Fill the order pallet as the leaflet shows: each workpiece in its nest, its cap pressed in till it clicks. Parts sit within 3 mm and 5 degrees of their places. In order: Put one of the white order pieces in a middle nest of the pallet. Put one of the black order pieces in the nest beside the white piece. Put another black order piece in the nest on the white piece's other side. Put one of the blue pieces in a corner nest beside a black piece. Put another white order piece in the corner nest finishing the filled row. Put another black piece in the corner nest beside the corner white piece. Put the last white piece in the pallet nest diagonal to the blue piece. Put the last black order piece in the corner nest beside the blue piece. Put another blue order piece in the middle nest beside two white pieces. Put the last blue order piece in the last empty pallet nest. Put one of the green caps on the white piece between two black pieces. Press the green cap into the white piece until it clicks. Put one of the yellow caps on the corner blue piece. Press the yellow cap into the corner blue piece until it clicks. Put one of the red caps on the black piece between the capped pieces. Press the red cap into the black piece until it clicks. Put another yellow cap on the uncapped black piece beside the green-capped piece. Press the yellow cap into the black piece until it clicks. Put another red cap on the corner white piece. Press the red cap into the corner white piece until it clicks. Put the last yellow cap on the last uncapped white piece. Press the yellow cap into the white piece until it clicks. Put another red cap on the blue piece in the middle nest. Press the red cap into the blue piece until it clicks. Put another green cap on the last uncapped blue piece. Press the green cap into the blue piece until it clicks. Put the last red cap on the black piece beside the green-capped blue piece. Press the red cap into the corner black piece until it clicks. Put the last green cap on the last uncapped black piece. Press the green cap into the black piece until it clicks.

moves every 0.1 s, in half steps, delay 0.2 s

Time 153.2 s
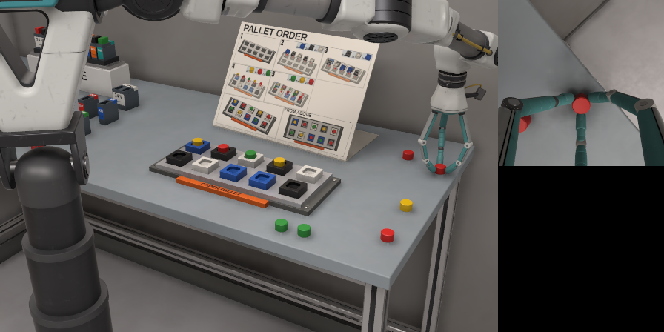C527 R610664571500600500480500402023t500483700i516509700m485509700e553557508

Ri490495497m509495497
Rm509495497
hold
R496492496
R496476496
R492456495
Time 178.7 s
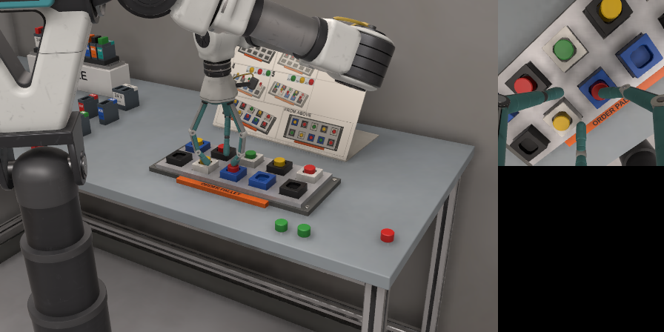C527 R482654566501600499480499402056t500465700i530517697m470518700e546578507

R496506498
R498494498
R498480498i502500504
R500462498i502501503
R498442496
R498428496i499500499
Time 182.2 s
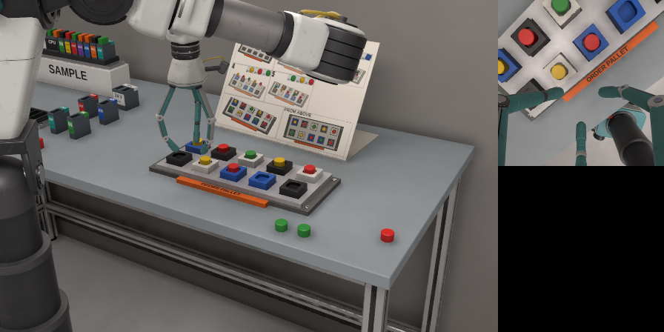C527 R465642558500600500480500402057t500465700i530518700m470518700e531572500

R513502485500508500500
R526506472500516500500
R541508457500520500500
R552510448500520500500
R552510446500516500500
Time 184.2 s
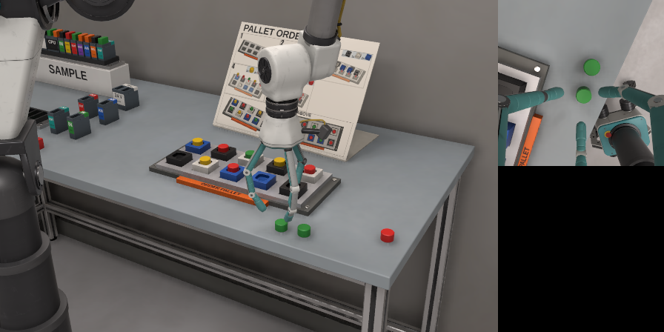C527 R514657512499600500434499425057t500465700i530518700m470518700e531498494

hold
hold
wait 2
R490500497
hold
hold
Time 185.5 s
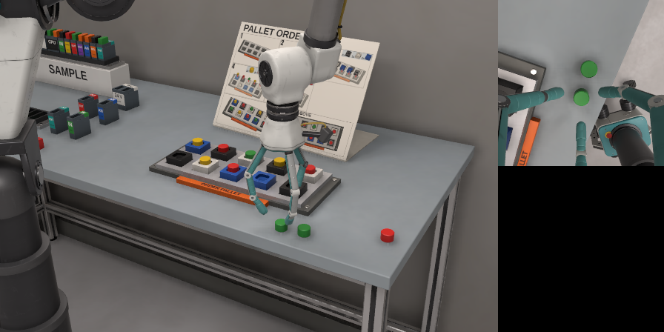C527 R513659512500600500434499425050t500469700i528516700m472516700e532502493

Rt500511500i489494500m511494500
Rt500505498i494496498m506496498
Rt500508497i489493496m510494496
Ri489493495m510494495
Ri489494496
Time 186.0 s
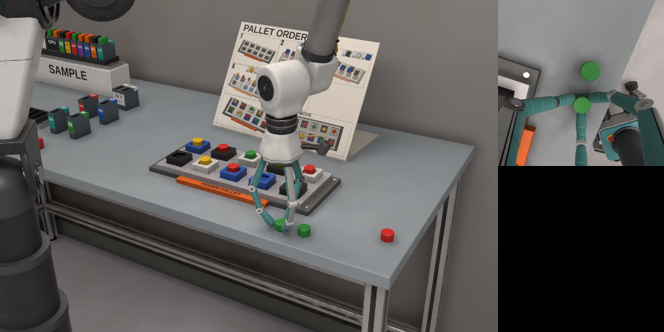C527 R513664512500600500433500425022t500484700i516509700m484509700e534506493

hold
hold
hold
R496482496
R494464500
R491440515e473440516
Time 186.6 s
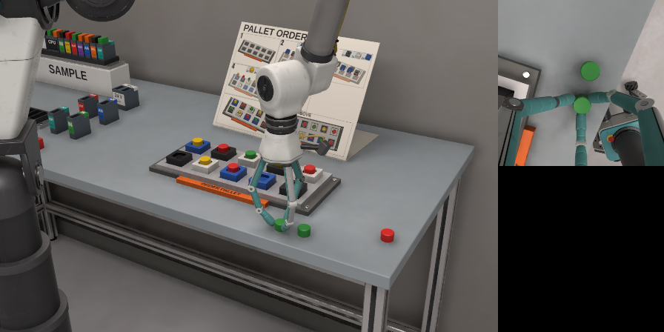C527 R513664512500600500433500425021t500484699i516509699m485509699e534506493

R485426539
R479432571
R473448598
R469472614
R469486622
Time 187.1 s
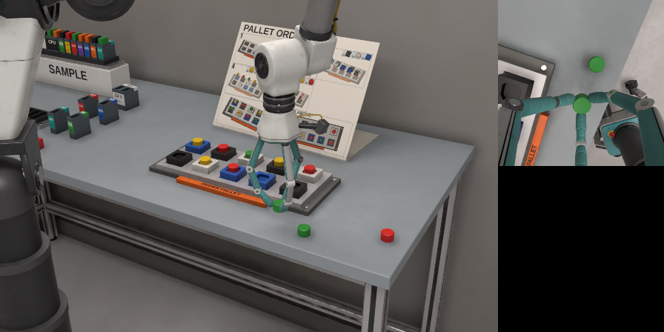C527 R512652519501600500433500425021t500484699i516509699m485509699e529495495

R467498624
R469502620e526578522
R475510598502500500500
R481516573
R487514541
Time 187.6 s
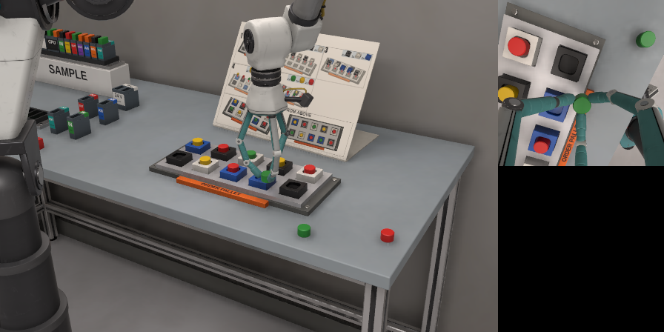C527 R506651543500600499434500425021t500484699i516509699m485509699e533507499

hold
hold
hold
hold
hold
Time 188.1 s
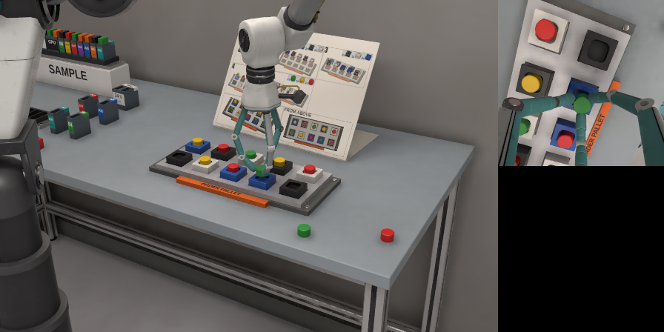C527 R504653551500600500433500425021t500484699i516509699m485509699e535514500

hold
hold
R500496498
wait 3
R498500498
R498504500
R498510500
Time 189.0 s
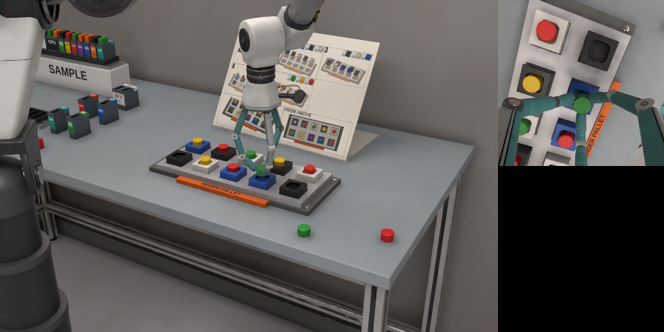C527 R505653551500600500434500425021t500484699i516509699m485509699e535513500

R498514500
R498514498
R498512498
hold
hold
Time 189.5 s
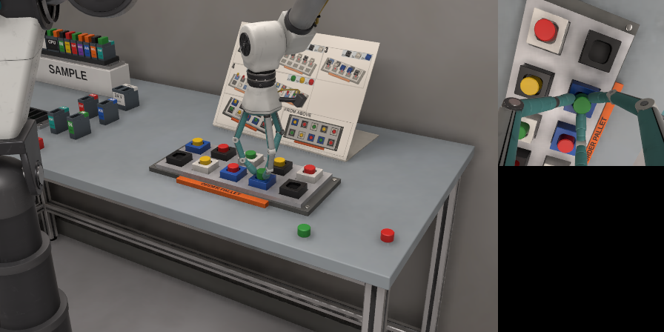C527 R505656551500600500434500425021t500484699i516509699m485509699e536516500

hold
R496498498
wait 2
Rt500504499i494497498m505497499
R498496498t500499500i500500501m500500501
Ri501500500m499500500
R498494498t500498500i502501500m499501499
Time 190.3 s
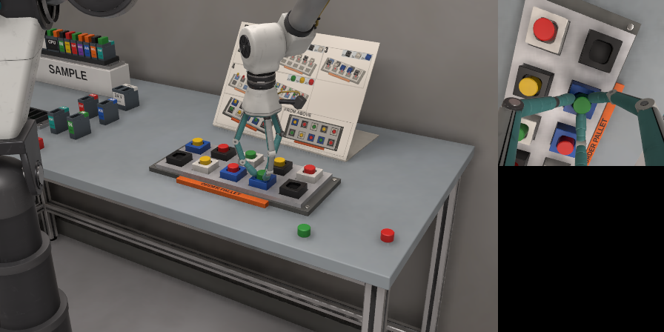C527 R505656551500600500434500425023t500484699i516509700m484509700e536517500

R498494498t500498500i502501499m498501499
R498490498t500497500i502501500
R500480498t500491500i506504500m493504500
R508474497t500487500i511506500m488507500
R533476490t500487500i510506500m489506501
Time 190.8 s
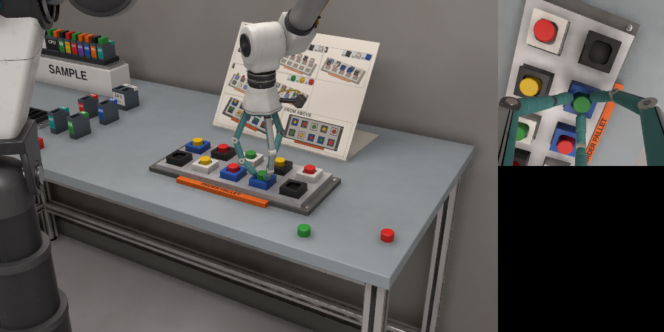C527 R505655551500600500433500425032t500478699i520511700m481511699e535515500

R553486484
R551498486
R531510488i501501500
R510520495
R500526496
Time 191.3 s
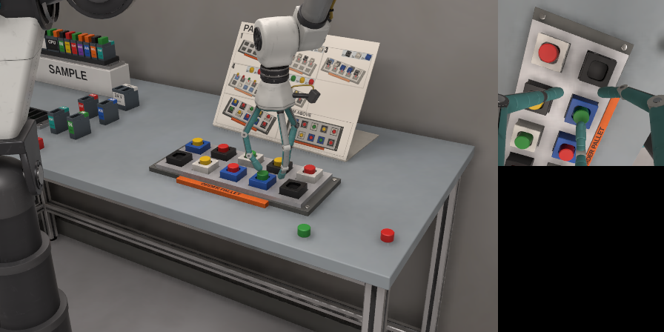C527 R513653549500600500433500425056t500465699i530517700m470517700e534510498

R500522496
hold
hold
Rm497501503
Rm497501504
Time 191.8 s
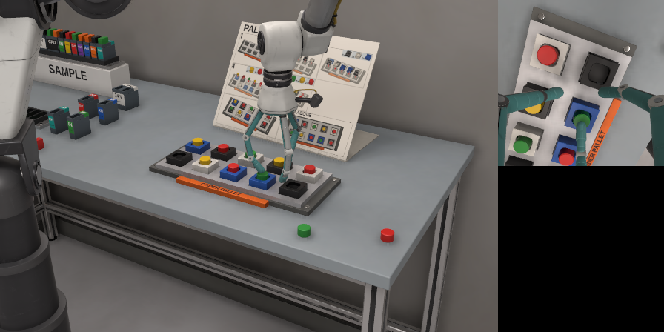C527 R513654549499600501433500425056t500465699i530517700m472517697e535512498

Rm496501504
R500508496m496502505
R498496498
R503488492m495502505
R511484483
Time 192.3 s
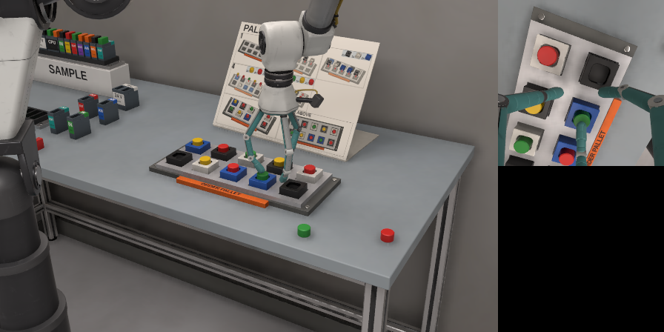C527 R513654549499600501434500425056t500465699i530517700m471517699e535511498

R531484464m495502502
R554486442
R576488423m502499498
R589492412m503499497
R597494407m503499498
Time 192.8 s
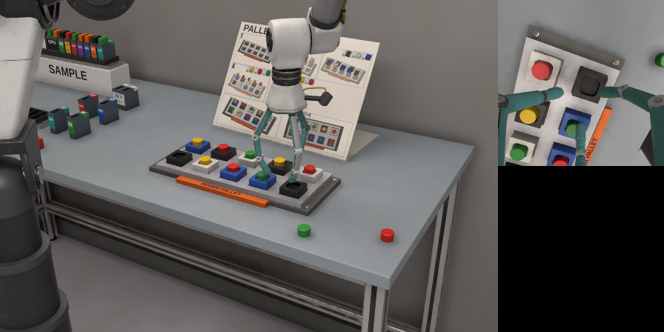C527 R520652542500600500434500425059t500465699i530517700m467519702e533504495

R597498405
R599498405
R597498405
R599498405
R597500405
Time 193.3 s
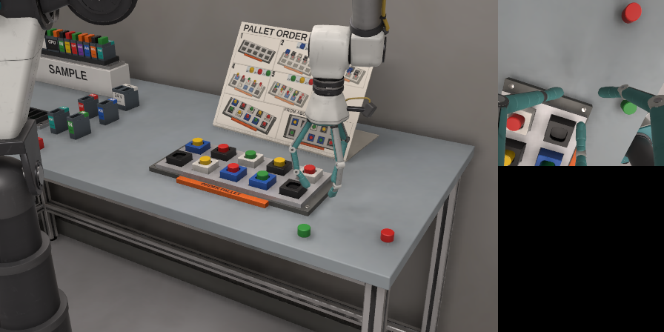C527 R541651524500600500433500425057t500465699i530517700m469518700e533499481

R597504405
R595510407
R582520420
R559530440
R533532464
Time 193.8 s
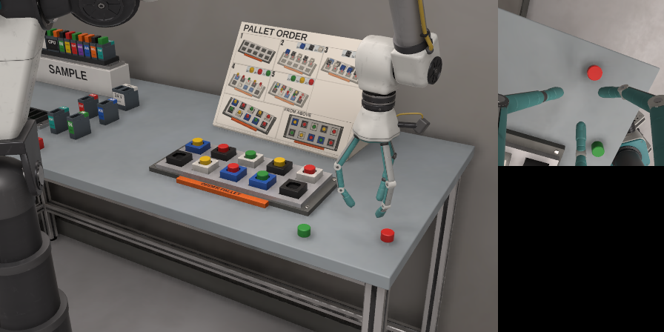C527 R561653505500600500433500425057t500465699i530517700m470518700e533503465

R515522483
hold
hold
hold
hold
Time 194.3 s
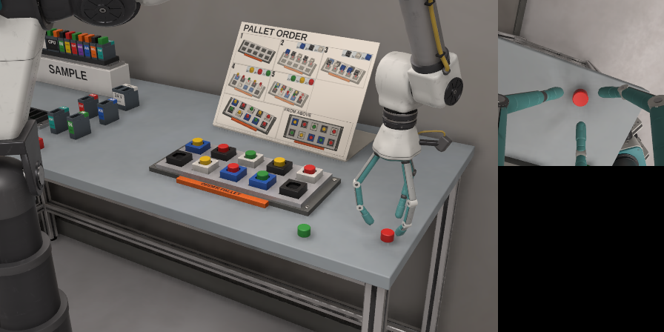C527 R565658500500600500434500425057t500465699i530517700m470518700e535507463

hold
R498496502
R498496504
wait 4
R496522500t500505500i495497500m505497500
R494544502t500511500i490494500m510494500
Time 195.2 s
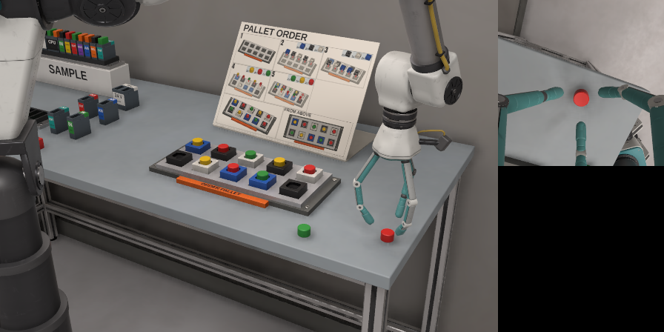C527 R565657501500600500434500425057t500465699i530517700m470518700e535507464

R494546502t500512500i489494500m511494500
Rt500512500i489494500m511494500
Rt500512500i490494500m511494500
R496500500500500500500t500503500i496497499m504497499
Rt500505498i491495497m509495497
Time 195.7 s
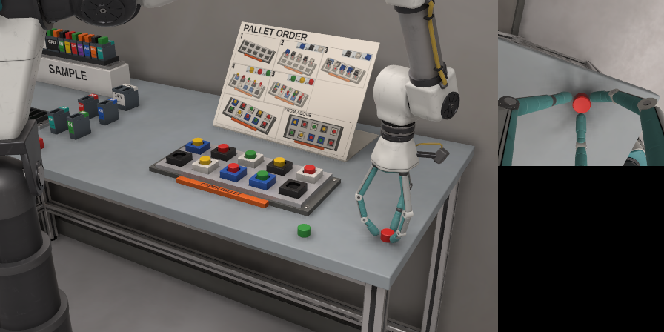C527 R565664501500600500434500425023t500482700i516509700m484509700e537512466

Rt500507497i489494495m511494495
Ri490495496m510495496
hold
hold
R498494500m510494497
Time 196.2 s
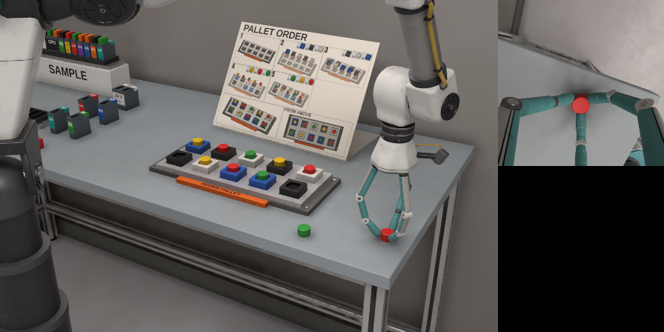C527 R565664501500600500434500425021t500483699i515508699m485509699e537512466

R498478500
R494456504
R474434520
R453420541
R427432565e486452525
R410450581
